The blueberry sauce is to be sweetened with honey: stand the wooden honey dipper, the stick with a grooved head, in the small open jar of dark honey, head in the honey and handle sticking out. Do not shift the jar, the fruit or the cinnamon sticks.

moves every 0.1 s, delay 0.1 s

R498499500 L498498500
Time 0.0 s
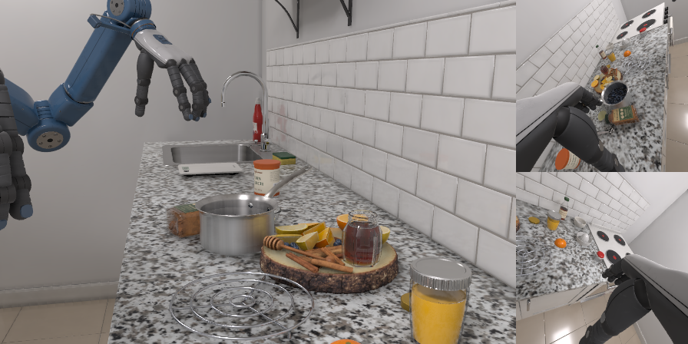C512 R428530366500600500583500444136t521485675i530648677m506649678r482650673l460647646e318460308 L447524539500600501416500555136t521515675i530352677m506351678r482350673l460353646e351538591

Li499500500m500502500
Li497500500m500527498r500515502l500503502
Li494500500m500563479r501559491l502531509
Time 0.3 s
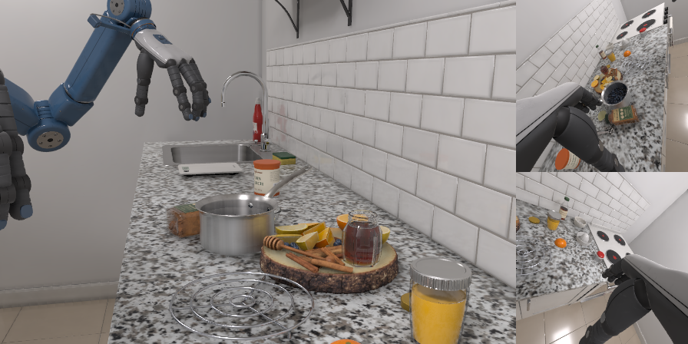C512 R428530366499600500583501444136t521485675i530648677m506649678r482650673l460647646e318460308 L446523539500600501417500555136t521515675i529351677m506353678r482350673l460353646e351538591

Li493500499m502577446r502584458l509576494
L498499499m503555439r503570425l511586454
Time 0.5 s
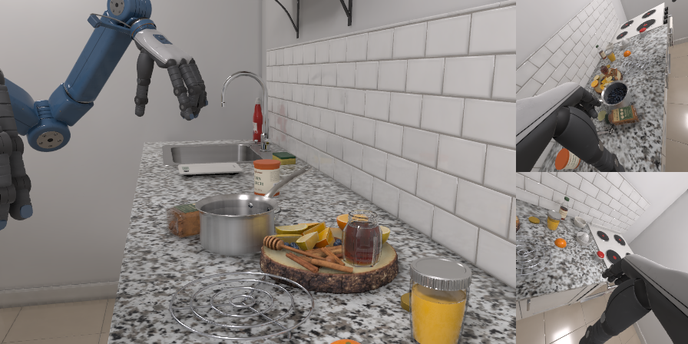C512 R428530366499600500583501444136t521485675i530648677m506649678r482650673l460647646e318460308 L447523539500600501416500555118t521516675i525352677m505400666r483392670l461374654e351538591

Lm502523457r501532434l507555436
Lm501505484r501506465l501514451
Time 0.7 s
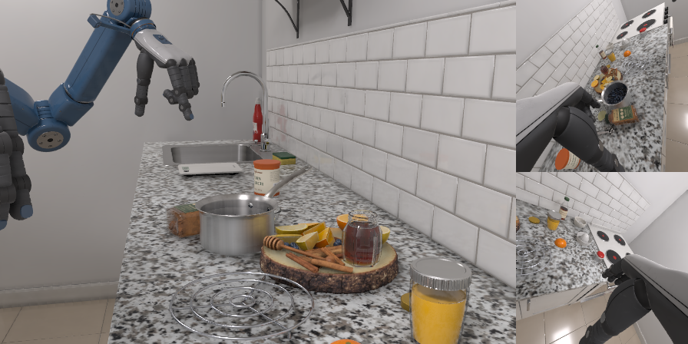C512 R428530366499600500583501444136t521485675i530648677m506649678r482650673l460647646e318460308 L446524539500600501416500555098t521516675i522356678m508436620r485442614l469443622e351538591

Lm501501491l499498478
Li499499500m501500493r501500498l501499492
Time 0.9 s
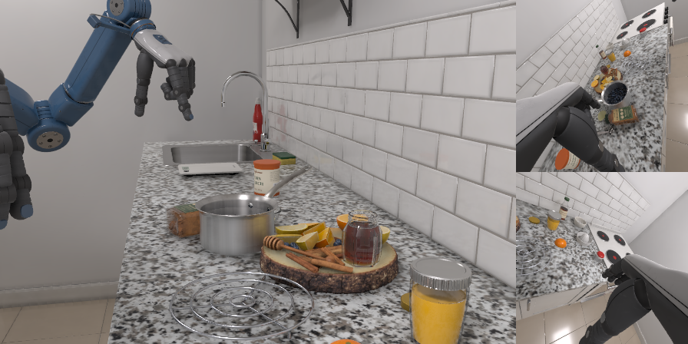C512 R428530366499600500583500444136t521485675i530648677m506649678r482650673l460647646e318460308 L446524539500600501416500555097t521516675i522357678m508438612r485443595l469446591e351538591

L503500497t500497501i500502500m500500495l501500496
L510502492t500493501i500506500
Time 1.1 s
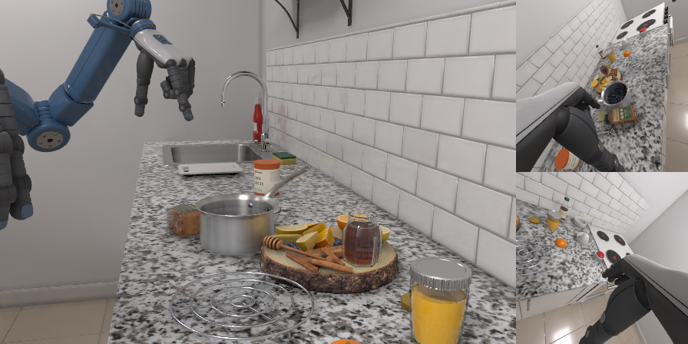C512 R428530366499600500583500444136t521485675i530648677m506649678r482650673l460647646e318460308 L447524539500600501416500555097t521516675i521356678m509438606r486443595l469445586e351538591

L519505485t500490501i500509500
L526508479t500489501i500509500
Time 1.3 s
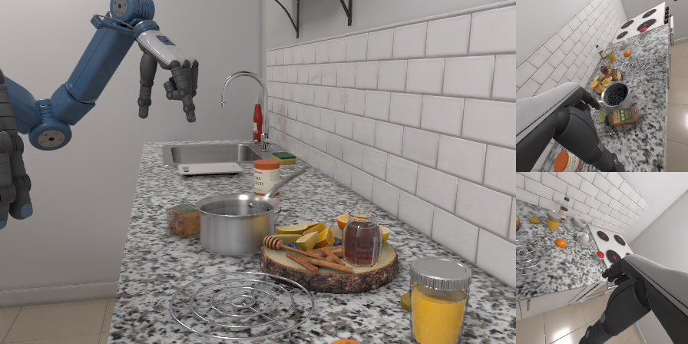C512 R428530366499600500583500444136t521485675i530648677m506649678r482650673l460647646e318460308 L450525537500600501417499555089t522510676i522362678m509438606r486443594l469445585e352537591

R499499499 L531509475500499499500t500490500i500509500
L533510472500497498500t500490500i500510500
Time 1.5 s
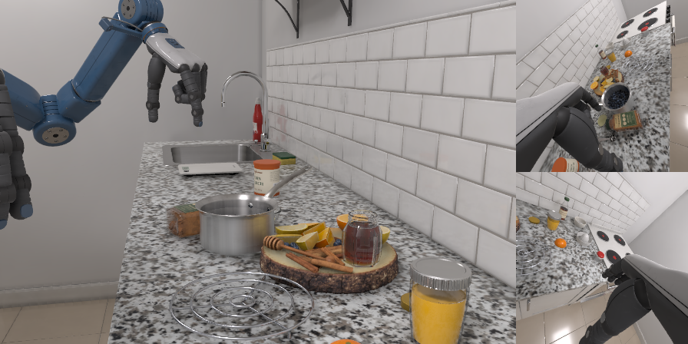C512 R428530366499600500583500444136t521485675i530648677m506649678r482650673l460647646e318460308 L456527532499600501417499555079t522504677i522368678m509438606r486443594l469445585e356534592

L534509470499493498500t500489500i500511500
L533509470498489498500t500489500i500511500
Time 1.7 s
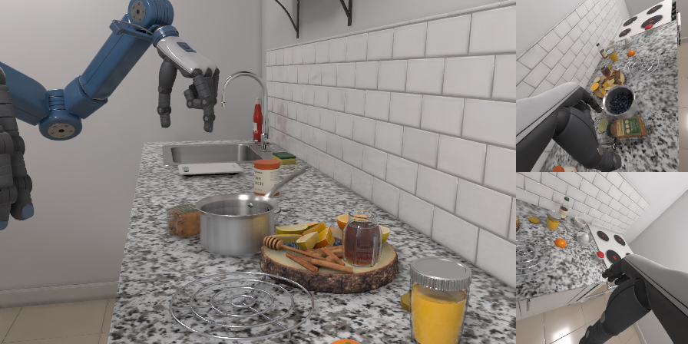C512 R429530366499600500583500444136t521485675i530648677m506649678r482650673l460647646e318460308 L464529526499600501415498553069t522497677i522374678m509438606r486443594l469445585e361530591

L532509470498485497500t500489500i500511500e522478498
L532509469498484497500t500490500i500511494
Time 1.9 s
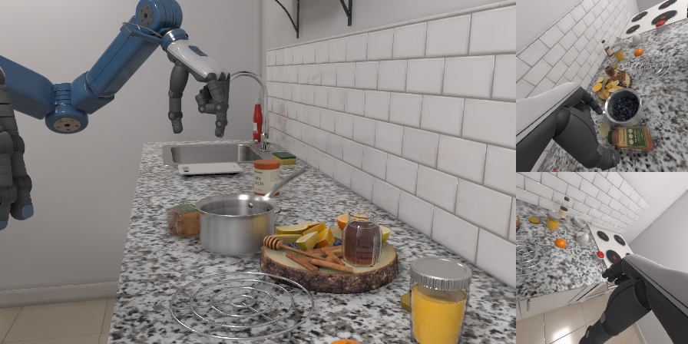C512 R428530366499600500583500444136t521485675i530648677m506649678r482650673l460647646e318460308 L471532520499600500411499545059t522490677i522382678m509438606r486443594l469445585e366526591

L530507469498484497500t500491498i500511487
L528506470498484497500t500491493i501509482
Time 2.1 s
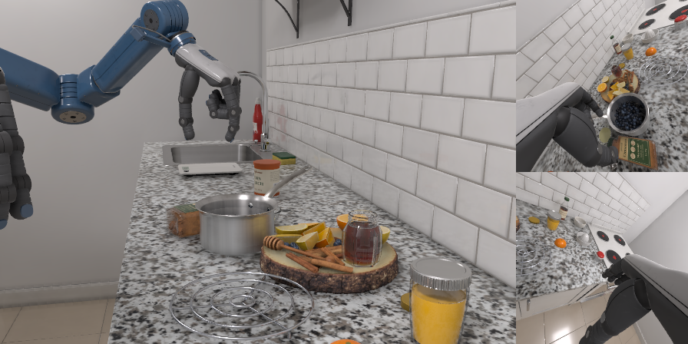C512 R428530366499600500583500444136t521485675i530648677m506649678r482650673l460647646e318460308 L478534513499600500406499534048t522484677i522390675m509438606r486443594l469445585e371519591

L523505473498485497500t500490486i502508485e524468495
L517504479498488497500t501492485i502508492e519469497
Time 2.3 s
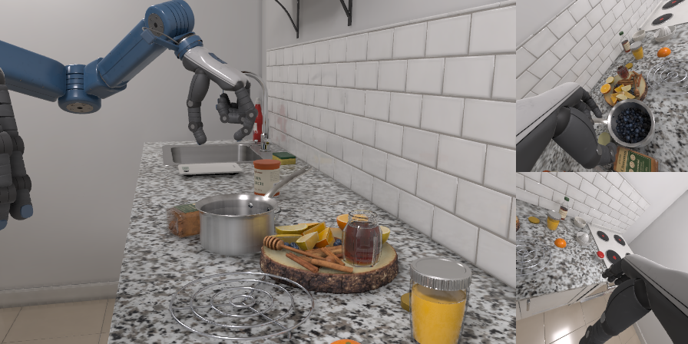C512 R428530366499600500583500444136t521485675i530648677m506649678r482650673l460647646e318460308 L484536507500600499403500523038t522477672i522397662m509438606r486443594l469445585e377512590

L513502485498490497500t500497492i502510497e516480494
L512502487499491497500t501496491i501510499e515505486
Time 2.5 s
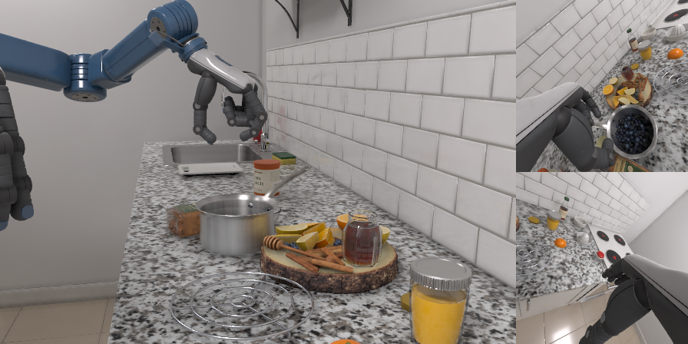C512 R429530366499600500583500444136t521485675i530648677m506649678r482650673l460647646e318460308 L488537503501600499401501515030t523471662i524402657m509438606r486443594l469445585e381505589

L513502484499491498500t501494494i501510500e518529474
L514504480498490498500t502491495i501510500e522543462
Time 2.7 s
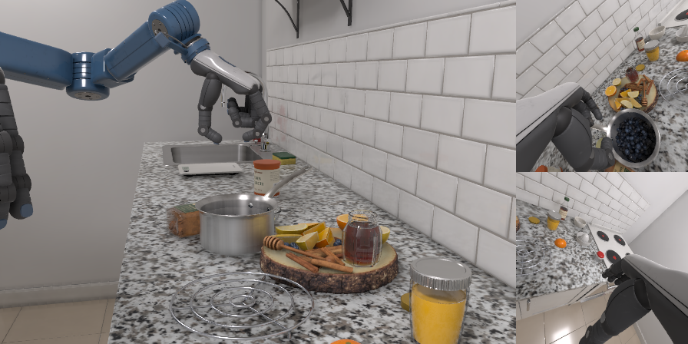C512 R428530366499600500583500444136t521485675i530648677m506649678r482650673l460647646e318460308 L491537501502600498400502509025t523469658i525408657m509438606r486443594l469445585e384504587

L516504477499489498500t501490498i500505500e523540458
L518505474499487499500t501492499i501505499
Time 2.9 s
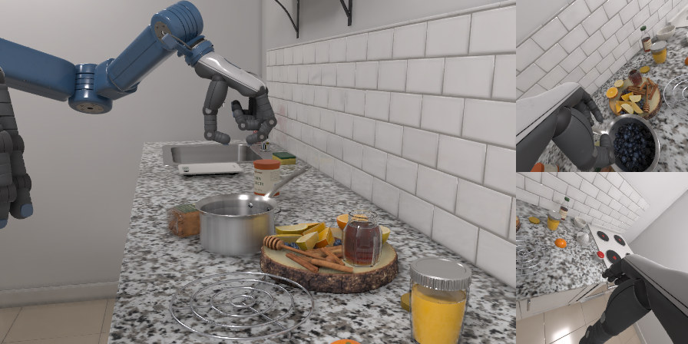C512 R428530366499600500583500444136t521485675i530648677m506649678r482650673l460647646e318460308 L494538497503600497400503501016t524464655i525414657m509438605r486443594l469445585e388512581

L520505472499485499500t500493500i500503500e528521454
L521506470499483498500t500492500e528517453
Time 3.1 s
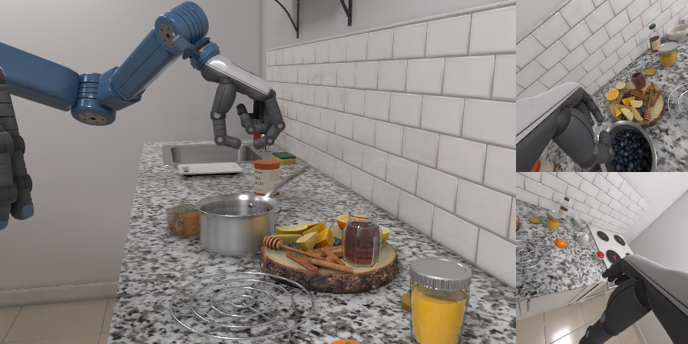C512 R429530366499600500583500444136t521485675i530648677m506649678r482650673l460647646e318460308 L499540492503600496400503491010t524458654i526416657m509439605r486443594l469445585e393518572

L520506469500483498500t500494500i499500500
L520506469500483498500t501498498i501505497m500500499r500499498l501499498
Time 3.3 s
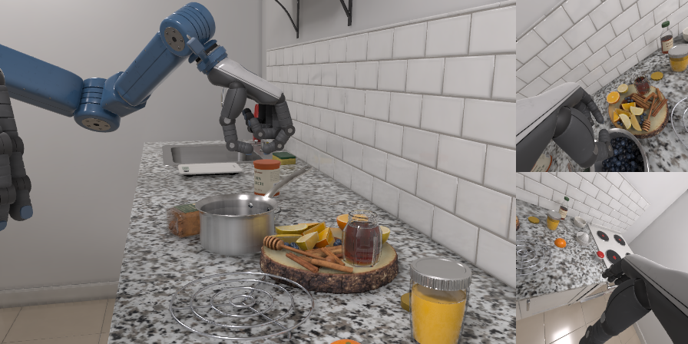C512 R428530365499600500583500444136t521485675i530648677m506649678r482650673l460647646e318460308 L504542486504600496402503478005t524454655i526417657m509439605r486443594l469445585e399521563

L519507468500484498500t500501500i500501500m500499500r500500499l501500499
L519509468499484498500t500499500
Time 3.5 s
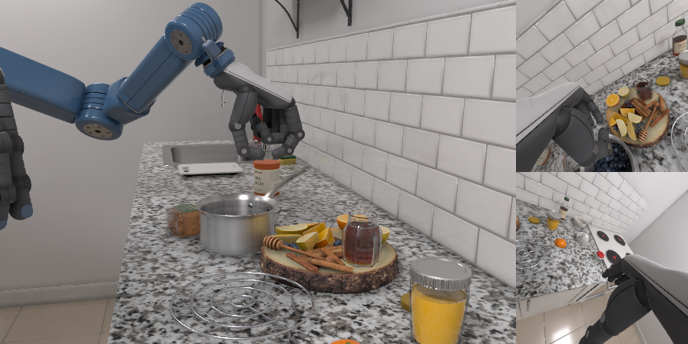C512 R428530366499600500583500444136t521485675i530648677m506649678r482650673l460647646e318460308 L508543479505600496406504467002t525452654i526419656m509439605r486443593l470444584e404525553

L518510467499483498500t500499500i500500501m500500501
L517512466500483499500t500492497i501508496m500500497r500499498l500499498
